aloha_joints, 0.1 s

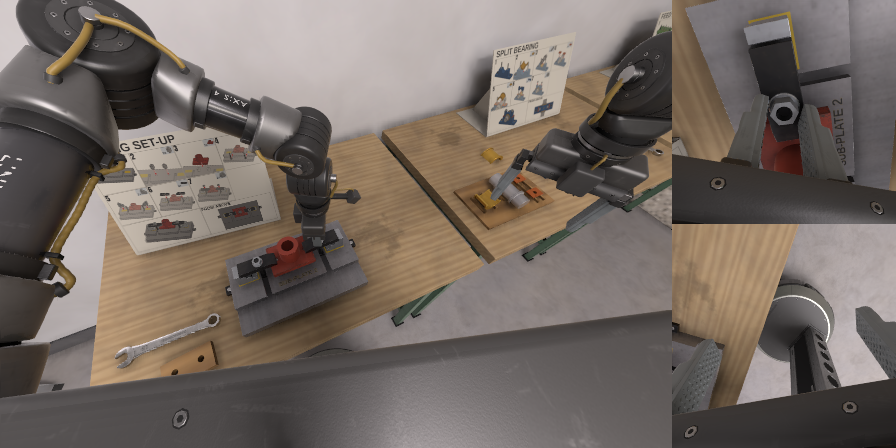R joints 156 56 -138 142 -71 28 -154, 335 -373 313, 0 0 -100, -64 -77 0, 110. L joints 104 -4 -118 102 -58 8 -83, 441 -1 114, -1 0 -100, -99 14 1, 26. Torso joints 837. Base. Camera 121 -9 640, 55 -6 -83, -12 -99 0
[1.807, -0.069, -2.068, 1.784, -1.017, 0.134, -1.449, 0.24, 2.719, 0.977, -2.414, 2.482, -1.244, 0.484, -2.688, 1.00, 0.837, 0.000, 0.000, 0.000]

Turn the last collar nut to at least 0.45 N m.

[1.766, -0.055, -2.007, 1.770, -1.097, 0.112, -0.982, 0.24, 2.719, 0.977, -2.414, 2.481, -1.245, 0.484, -2.688, 1.00, 0.837, 0.000, 0.000, 0.000]
